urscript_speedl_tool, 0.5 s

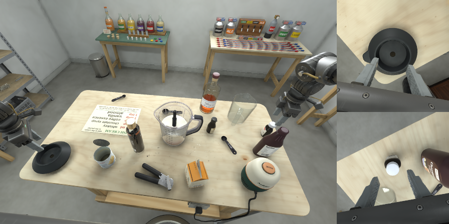R 530 551 445, 1 100 -1, -31 -1 -95, 58. L -558 559 312, 4 100 2, 61 -1 -79, 59. Base. Head 5 49. Camera 692, 0 75 66, 100 0 0

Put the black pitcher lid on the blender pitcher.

speedl(in_tool([0.000, 0.000, -0.001, 0.00, 0.00, 0.00]), a=5) # right
rq_move(120) # right
speedl(in_tool([-0.007, -0.002, 0.007, 0.00, -0.04, -0.01]), a=5) # left
rq_move(119) # left
set_base([0.000, 0.000, 0.000])
set_head([0.00, 0.00])
